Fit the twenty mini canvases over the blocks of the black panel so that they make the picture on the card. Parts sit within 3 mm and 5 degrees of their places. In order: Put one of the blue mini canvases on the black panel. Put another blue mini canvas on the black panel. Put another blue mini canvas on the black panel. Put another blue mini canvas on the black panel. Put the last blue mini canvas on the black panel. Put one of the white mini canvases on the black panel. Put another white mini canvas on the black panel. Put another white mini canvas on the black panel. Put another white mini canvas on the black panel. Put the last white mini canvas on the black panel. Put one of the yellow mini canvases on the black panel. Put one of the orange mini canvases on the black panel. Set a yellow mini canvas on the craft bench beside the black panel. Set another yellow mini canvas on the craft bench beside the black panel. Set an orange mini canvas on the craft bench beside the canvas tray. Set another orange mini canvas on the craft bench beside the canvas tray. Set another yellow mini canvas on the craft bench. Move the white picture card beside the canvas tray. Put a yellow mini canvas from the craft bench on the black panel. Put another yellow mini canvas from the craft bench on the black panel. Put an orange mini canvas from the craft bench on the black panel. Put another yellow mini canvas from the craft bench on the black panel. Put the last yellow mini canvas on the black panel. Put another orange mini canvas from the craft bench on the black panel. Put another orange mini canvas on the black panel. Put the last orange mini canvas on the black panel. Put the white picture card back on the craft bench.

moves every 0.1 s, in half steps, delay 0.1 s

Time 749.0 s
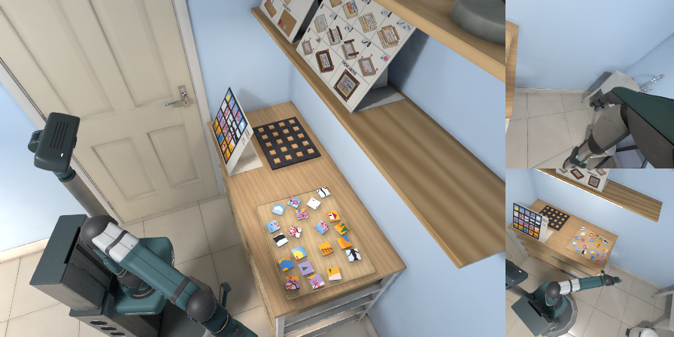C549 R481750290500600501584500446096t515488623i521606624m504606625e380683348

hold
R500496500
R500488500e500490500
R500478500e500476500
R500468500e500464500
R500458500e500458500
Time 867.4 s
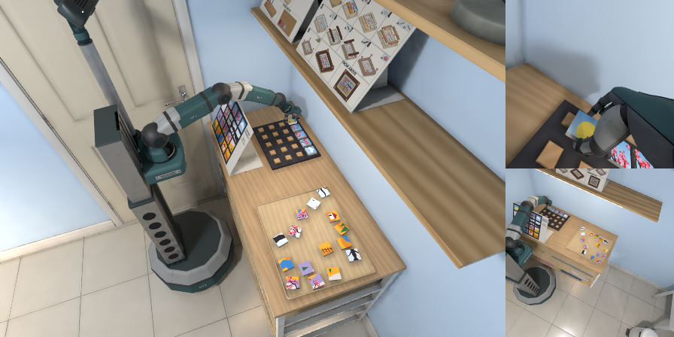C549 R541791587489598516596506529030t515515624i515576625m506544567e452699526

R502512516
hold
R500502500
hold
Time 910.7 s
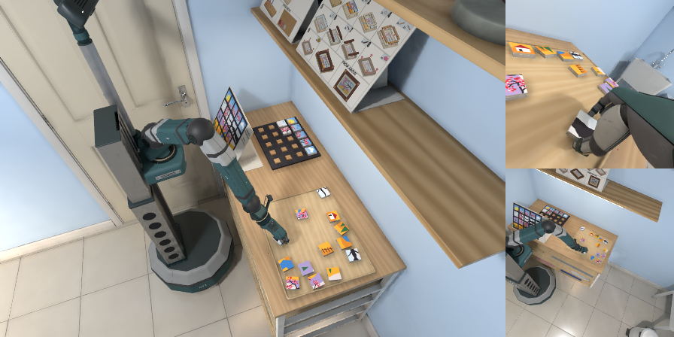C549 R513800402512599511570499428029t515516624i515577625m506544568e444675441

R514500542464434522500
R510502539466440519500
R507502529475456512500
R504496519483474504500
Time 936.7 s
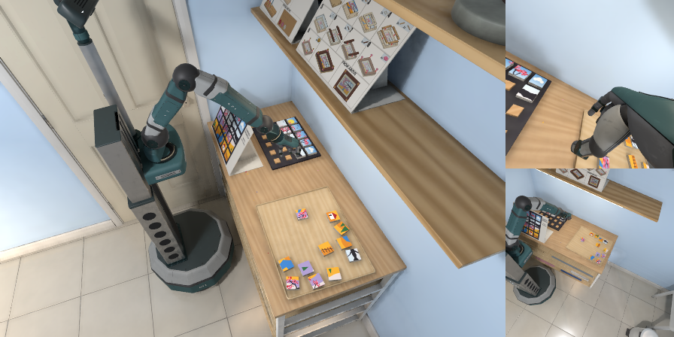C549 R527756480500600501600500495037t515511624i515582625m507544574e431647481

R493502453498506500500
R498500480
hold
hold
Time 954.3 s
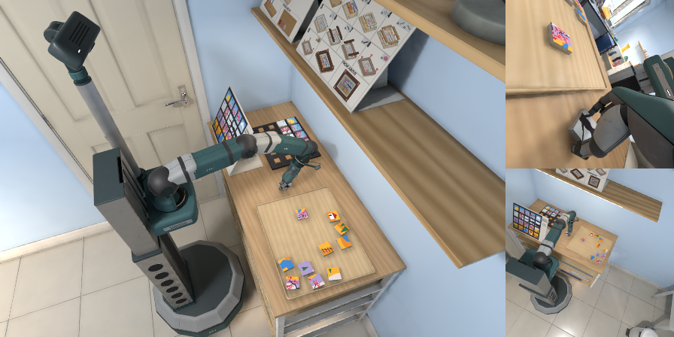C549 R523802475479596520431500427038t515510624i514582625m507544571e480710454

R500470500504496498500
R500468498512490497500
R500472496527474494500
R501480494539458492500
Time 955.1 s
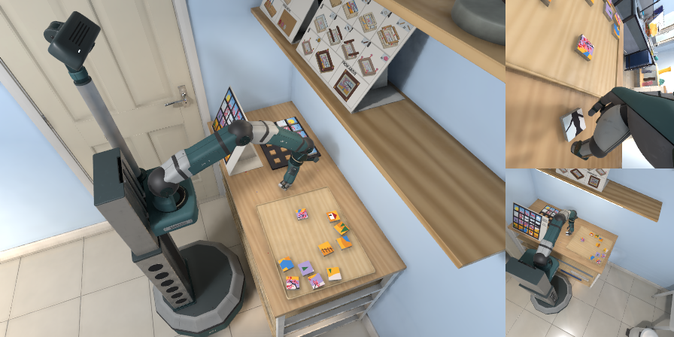C549 R524793475475586543465534413038t515510624i514582625m507544574e476686449

R502488500538424477500
R502488502532422475500
R502490502529422473500
R502492504523420468500
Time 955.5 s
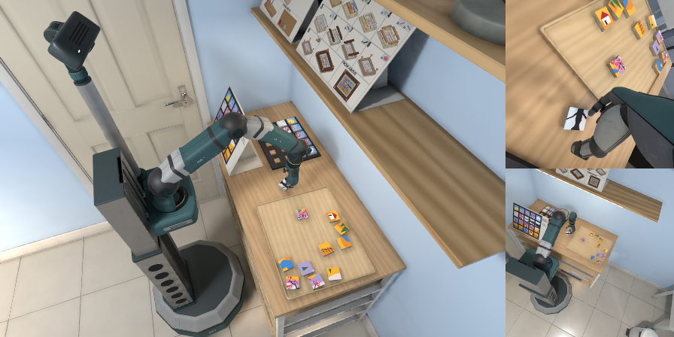C549 R524790475462578550518559421038t515510624i515582625m507544574e472674445

R500496504519418468500
R500498504513416465500
R499502506507416465500
R497504508504416462500
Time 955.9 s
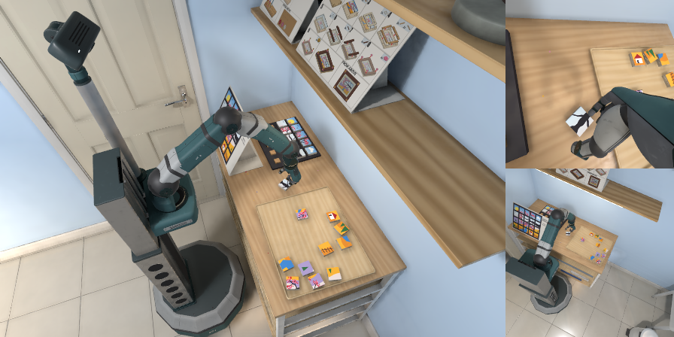C549 R524789475455582536569557456038t515510624i515582625m507544574e468666443

R495508508498416460500
R495508508494418457500
R493512507490418455500
R491514507484420452500
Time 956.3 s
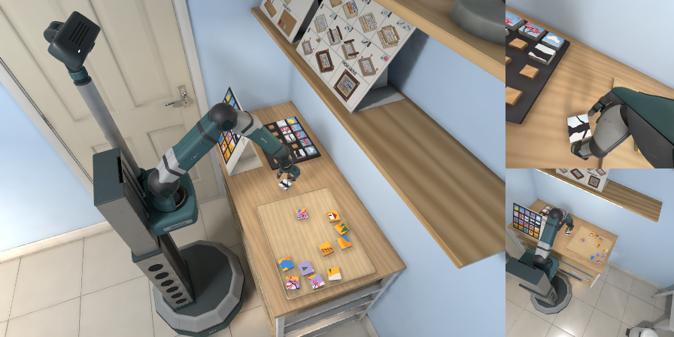C549 R523791475466593510594534507038t515510624i514582625m507544574e464663443

R489518507480422452500
R487520507478426452500
R487518505480440458500
R492516503483456466500
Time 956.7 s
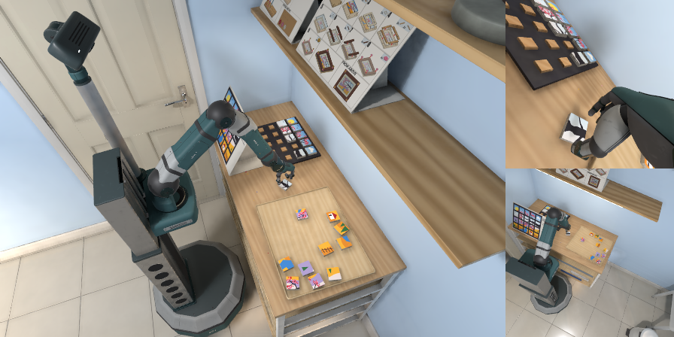C549 R523794476500599487583507555038t515510624i514583625m507544574e463662445

R496518502490474481500
R498524500495490491500
R500528500
R500528500
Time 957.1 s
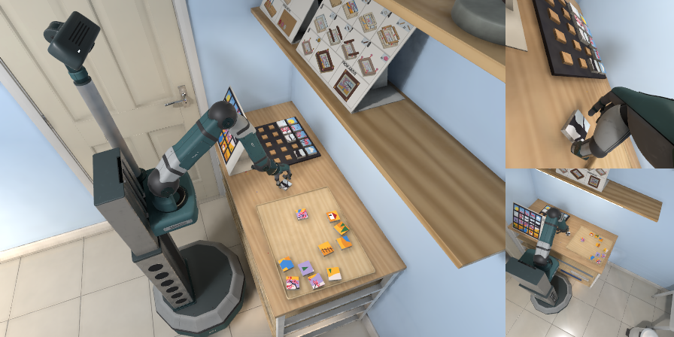C549 R522798476519596481570500572038t515510624i514582625m507544574e464665447

R500518500500500500500
R500508500
hold
hold
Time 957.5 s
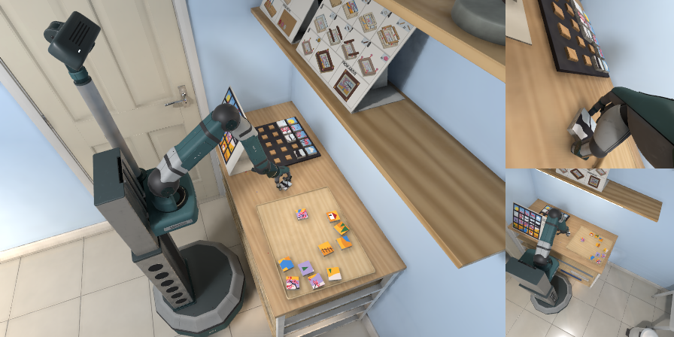C549 R522802476520596481570500572038t515510624i514582625m507544574e466668448

hold
Rt500505500i500495500
hold
Rt500505500
Rt500504500i500495500
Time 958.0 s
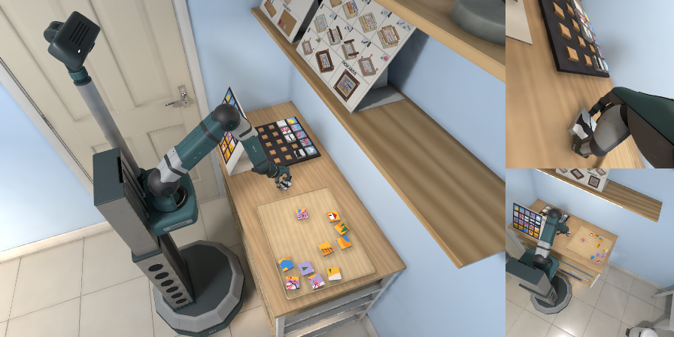C549 R522802476519596481570500572032t515514624i515579625m507544574e466668448

Rt500504500i500495500
Rt500501500i501497500
Rt501504499i501495499m500500498
Rm500500497
R502500502502504502500t501507499i501494499
R503498506507512507500m500500497
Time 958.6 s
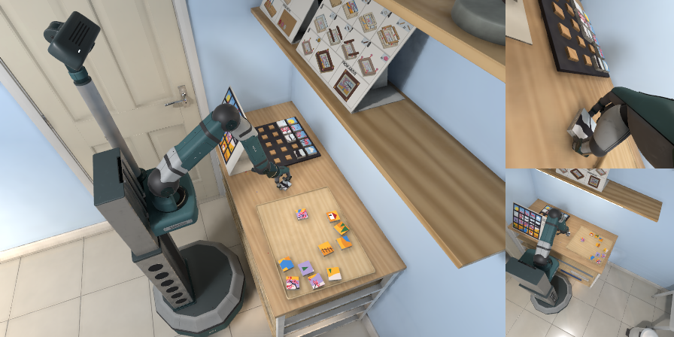C549 R522802476519596481570500572030t515515624i515576625m507544572e466668448

R507498513517526514500m500500497
R512498521528542521500t500506500m500500497
R516500526538556524500
R515500528544562522500m500500498
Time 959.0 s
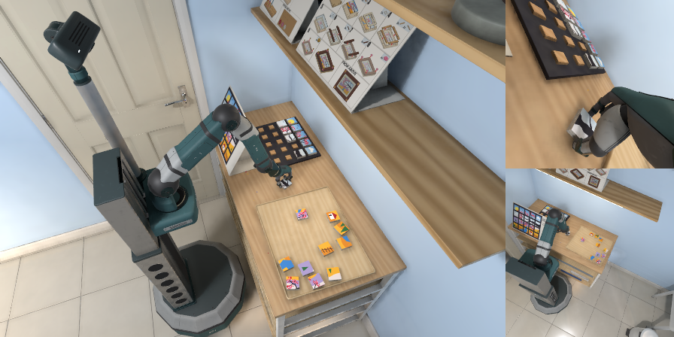C549 R523802479508599490581499558030t515515624i515576625m507544569e467669449

R512500527546564518500
R510500527549562515500
R508502523545552508500
R506504519538540504500
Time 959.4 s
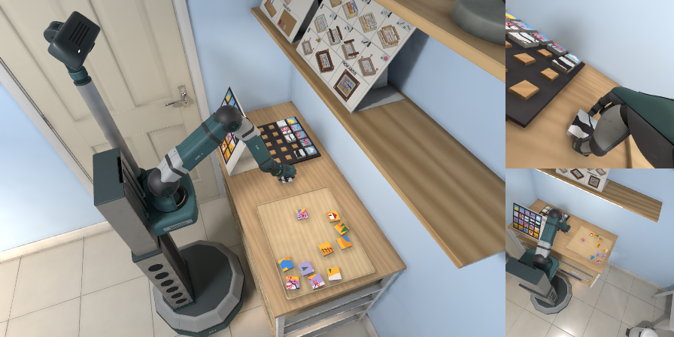C549 R526802486496598522598500517030t515515624i515576625m507544567e468671450

R505500515528526501500
R501492508516514500500
R500470502
R500444500
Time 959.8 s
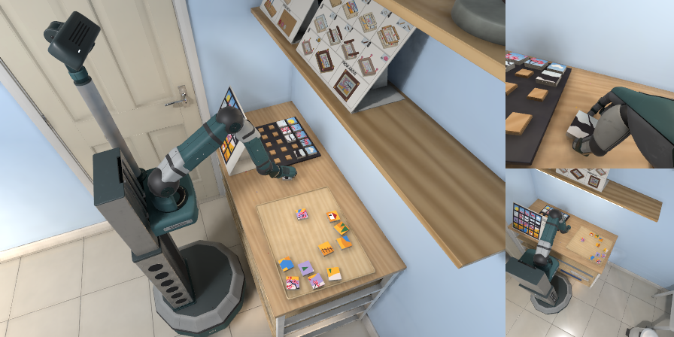C549 R527801489501591542600500497030t515515624i515576625m507544567e469673451

R503438510500498500500
R509456529498494502500
R518478562494486503500
R529492599490478503500
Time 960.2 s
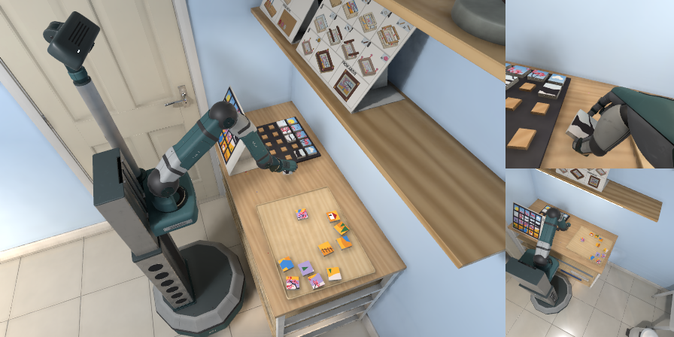C549 R527791492501591542600500498030t515515624i515576625m507544567e464666449

R537498624490474503500
R540498634490474503500
R539500636488474501500
R539504636488474501500t502506500i500495500m500500499
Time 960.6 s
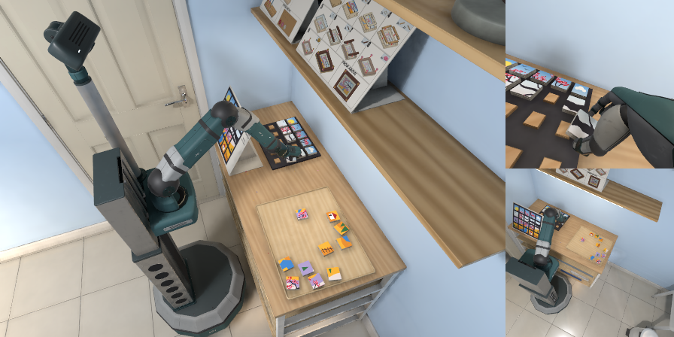C549 R534790514492594534599503514030t515515624i515576625m507544567e464673458

R533512618490478499500
R524520587494484499500
R513520549496490498500
R506514523
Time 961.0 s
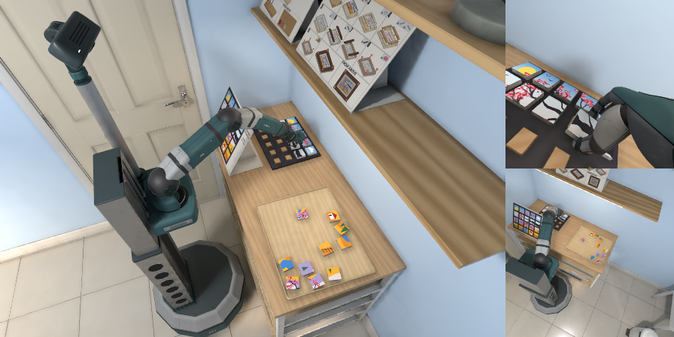C549 R540793538487596525596506529030t517516625i515577626m507544566e466689468

R501506506
R500504500
hold
Rt499505499
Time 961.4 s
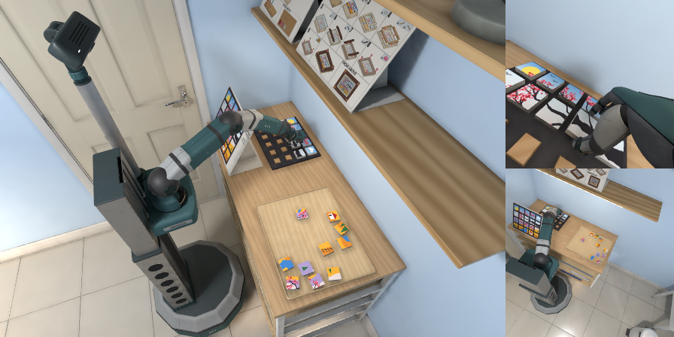C549 R541795540487596524595505531030t517516625i515577626m507544566e466692469

hold
R502502498498498500500
R504506496496496500500
R504510496496496500500
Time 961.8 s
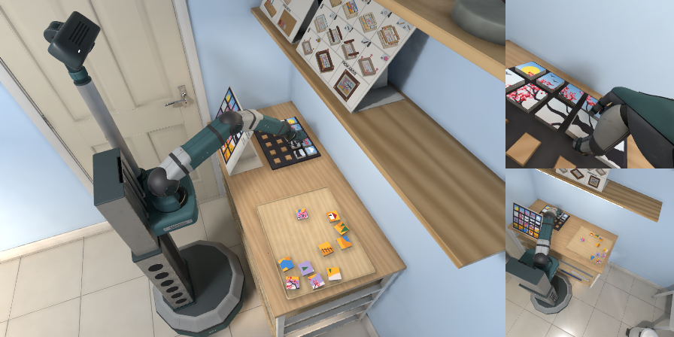C549 R541795540487596524595505532030t516515624i515577626m507544566e466693469

R502510498
R500510500500498498500
R498508500502500496500
R496506500504500496500
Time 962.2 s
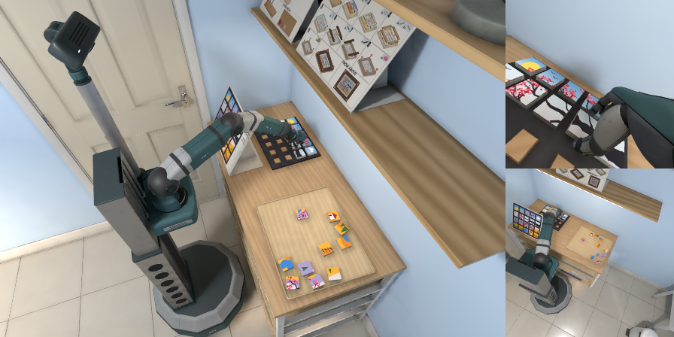C549 R542797540487597522594505533030t516515624i515577626m507544566e467695470

R496506500504500496500
R498506500502500496500
R498506500502500496500
hold
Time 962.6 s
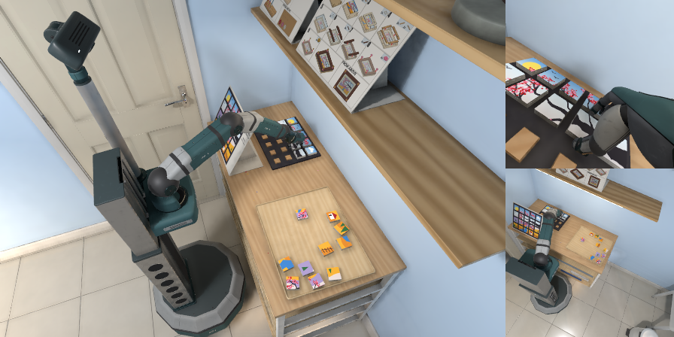C549 R542798540490596525594502533030t516516624i515577626m507544566e467694470

R498502500502500498500
R500502500
hold
hold
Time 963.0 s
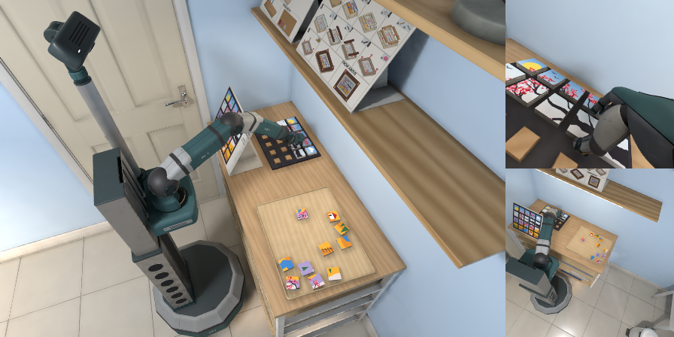C549 R541799540491596526594500533030t516516624i515577626m507544566e467694470

R498500500t500503500i500497500
R496500500t500501500i500501500
R496500500t500498500i500502500
R498500498t500495500i500504500
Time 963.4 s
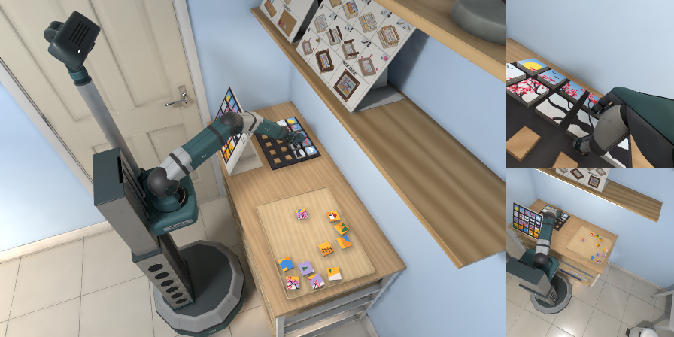C549 R541799540491596526594500533030t516516624i515578626m507544566e467694470

R501498492
R503494484500502500500t500498500
R511486471500504500500i500502500
R516476461500506500500i500501500m500500504
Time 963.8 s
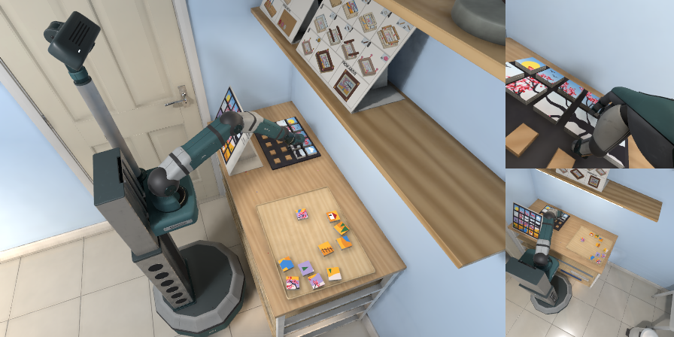C549 R541798538491596526595500533036t516512624i515581626m507544566e467693469

R514464459500506500500m500500506
R512456461500506500500t499499500i500501500m500500506
R510468459498504500500m500500504
R509486449496502500500m500500503
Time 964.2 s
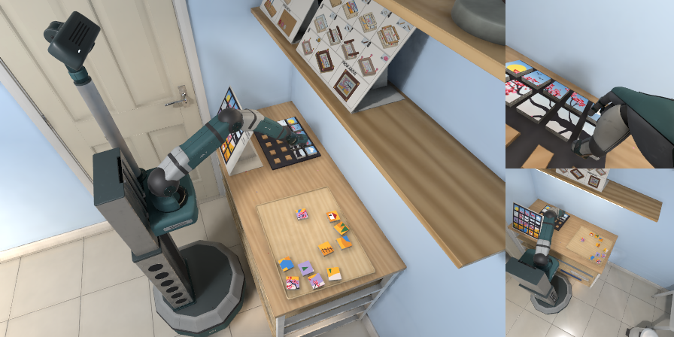C549 R544791530493596526596499528036t516512624i515582626m507544572e467686465

R510498419492502499500
R512500389488502499500
R514498371486502497500
R515500365486504497500
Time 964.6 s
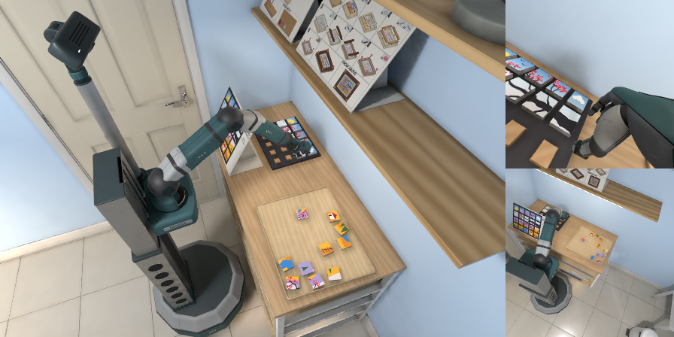C549 R546790511495598520596500527037t515511624i515583626m507544574e468679458

R515500361486504497500
R515500359484504499500
R517500359484504499500
R517500359484504497500
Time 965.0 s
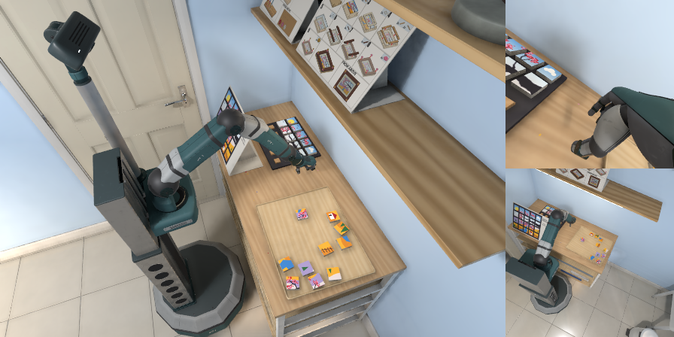C549 R549790483497599511597500524037t515511624i515583626m507544574e470672446

R517498359486504497500
R515500357486506497500
R515500357486506497500
R515500357484506499500
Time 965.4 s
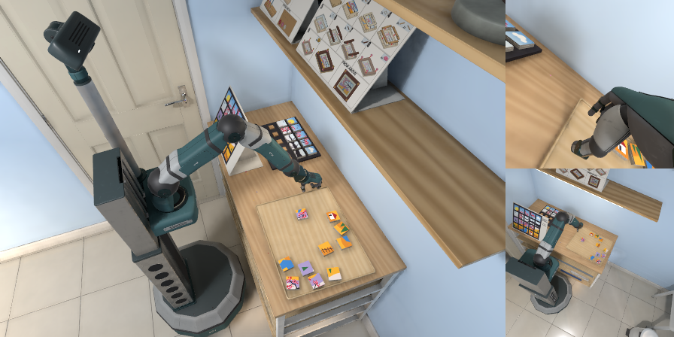C549 R553790455500600501598499520037t515511624i515583626m507544574e472668434

R515500357484506499500
R515500359484506499500
R515500357484506499500
R515500357484506499500
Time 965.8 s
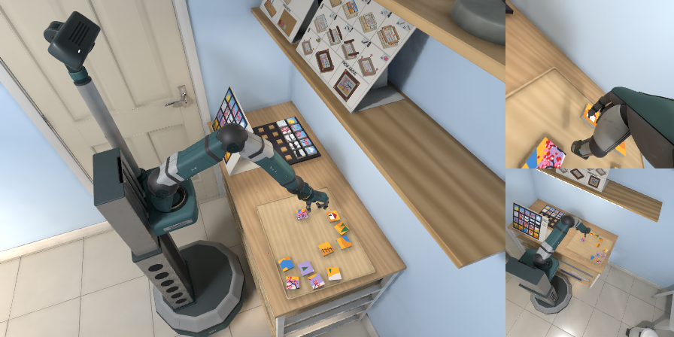C549 R556790426502600491599500517037t515511624i515583626m507544574e473668422

R515500357484506497500
R515500357484506497500
R515500357486506499500
R515500357486506499500
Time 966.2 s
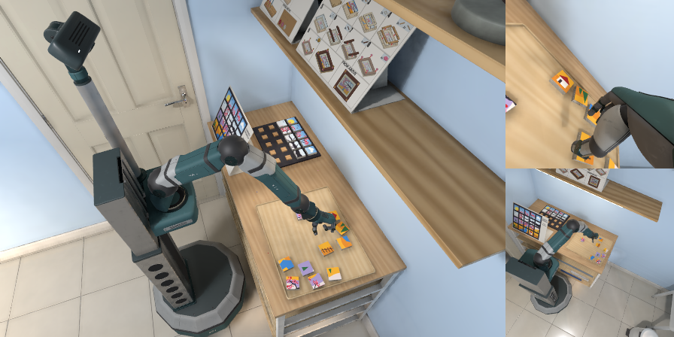C549 R559790397502598480599500512037t515511624i515583626m507544574e474669409

R513504359484506499500
R513506365486506499500
R511514385488504499500
R508520410490502497500
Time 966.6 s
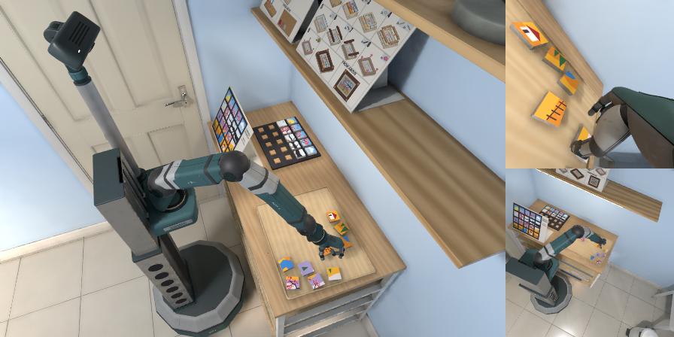C549 R562791369502596471600501508037t515511624i515583626m507544574e475674397

R503522448494502497500
R500516478
hold
hold
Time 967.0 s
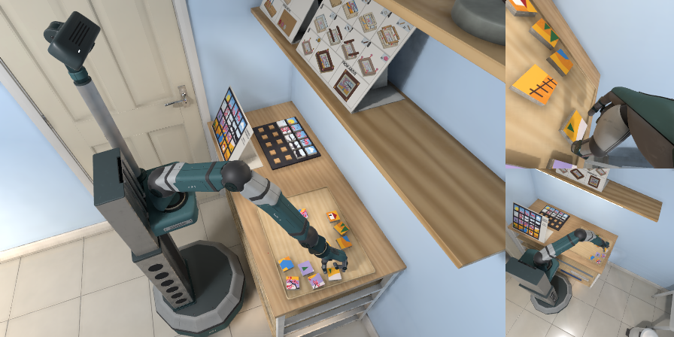C549 R563795360502595468600500507037t515511624i515583626m507544574e476680392

hold
R500512500498498500500
R500524500
R500530500
R500528500498498500500
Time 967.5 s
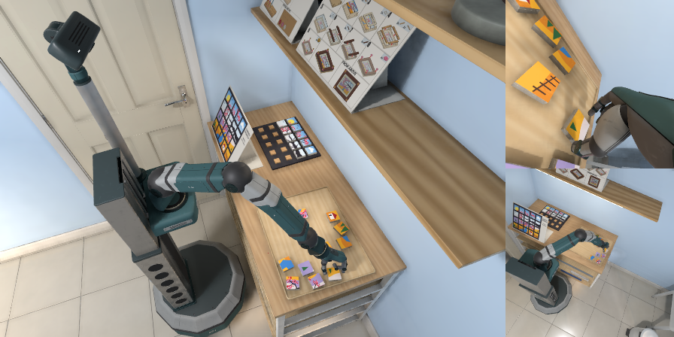C549 R563797360503594467600500508037t515511624i515583626m507544574e477682391

R498518500
R500506500
hold
hold
Rt500505500i500490499
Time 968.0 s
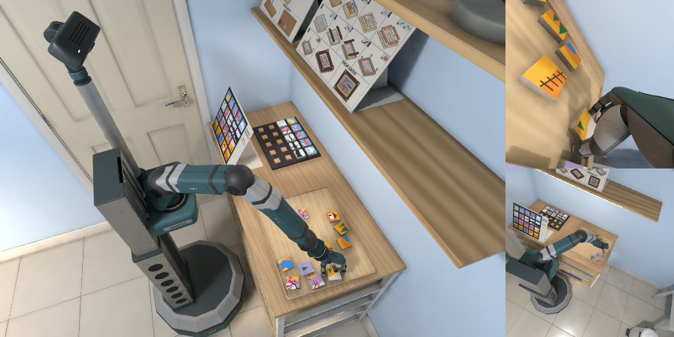C549 R563801360503594466600500509037t515511624i515583626m507544574e478684391

hold
Rt500505500i500495500
Rt500501500
Rt500505500i501496500m500500498
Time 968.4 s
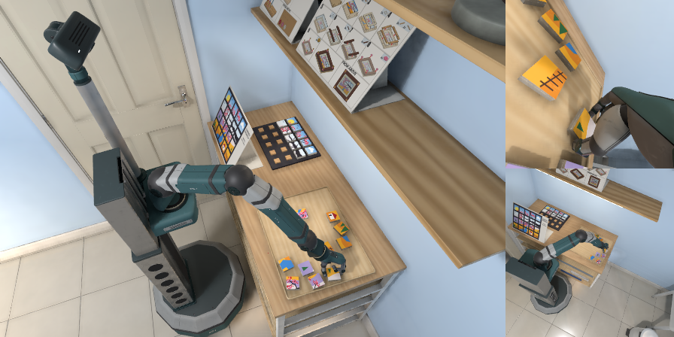C549 R563801360503594466600500509031t515514624i515577625m507544574e478684391

Ri501494499m500500497
R500490500t500505500i501493499
R500472500t500506499m500500497
R498454504m500500497
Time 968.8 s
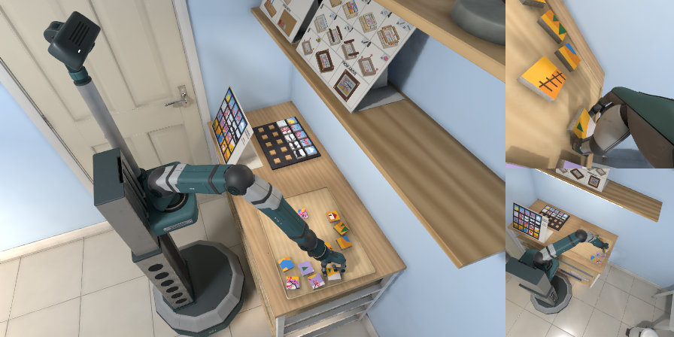C549 R563799360503594466600500509030t515514625i515575625m507544571e478684391

R495446510t501506499m500500497
R483456527500498500500m500500497
R463478555500494502500
R444494585500488502500
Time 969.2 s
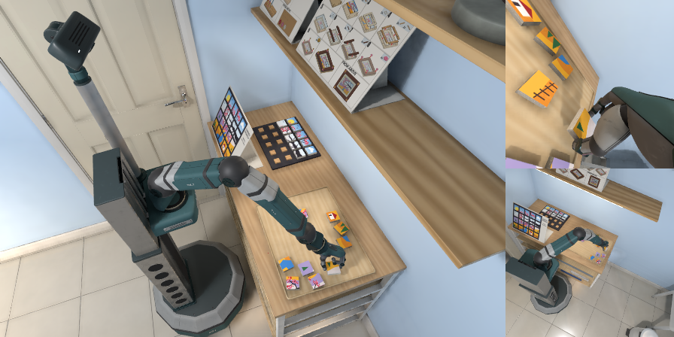C549 R561790364504594466600500510030t515515624i515576625m507544568e474676393

R432500606500484500500
R425500615500484500500
R423500617500482500500
R430510608500482502500
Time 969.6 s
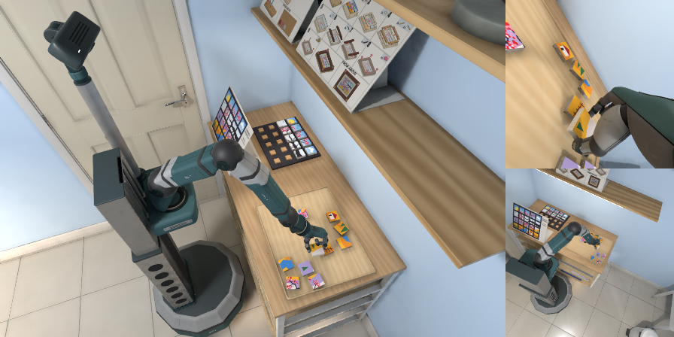C549 R547790385508594467598499521030t515515624i515576625m507544567e470666402

R443530589502484502500
R464546561498486500500
R481554534492484497500
R491544515481476492500
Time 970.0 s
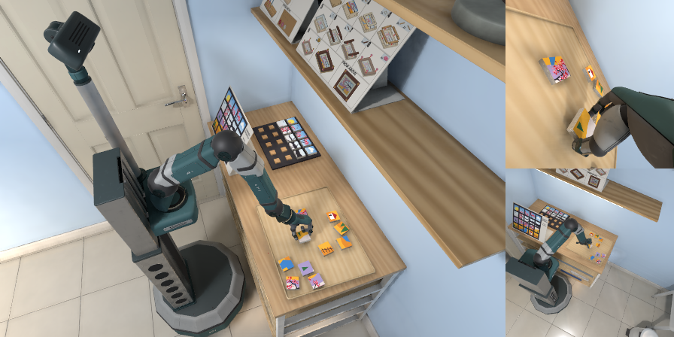C549 R537796400512593466595500532030t515515624i515576625m507544567e470664409

R495526510469464485500
R493512507461462482500
R493506505466468481500
R496504502475478484500
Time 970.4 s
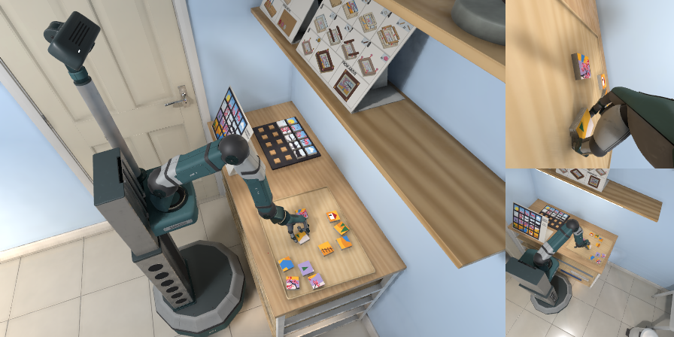C549 R536801402530582452585500553030t516515624i515576625m507544567e474670411

R498504502487488491500
hold
hold
R500500498500500500500
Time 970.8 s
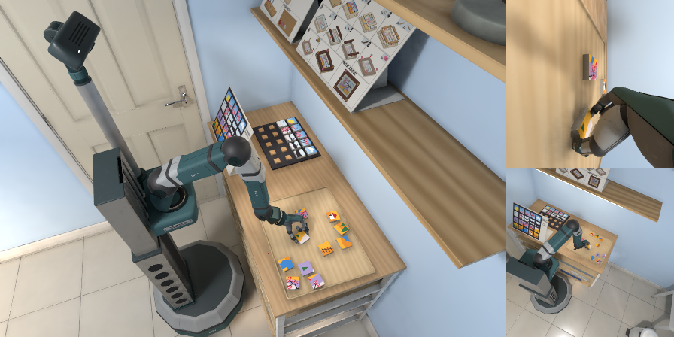C549 R536801402539576447581500559030t515515624i515576625m507544567e476672411

hold
R500500500
Rt500503500i500497500
Rt500501500i500500501
Rt500498500i500502500
Rt500496500i500504500
Rt500495500i500504499
Rt500497500i500505500
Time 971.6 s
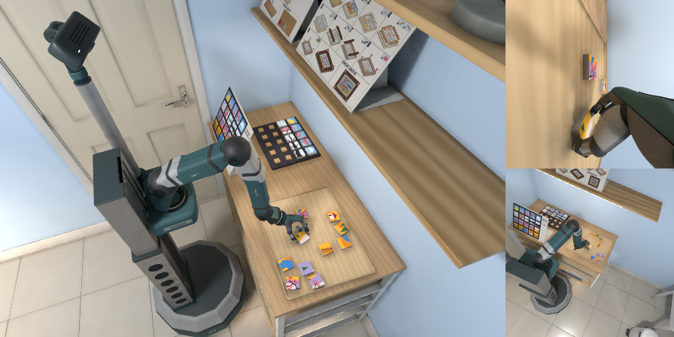C549 R536801402539576447581500559033t515513624i515578626m507544567e476672411

Rt500499500m500500503
Rm500500505
R500494500m500500506
R500482500
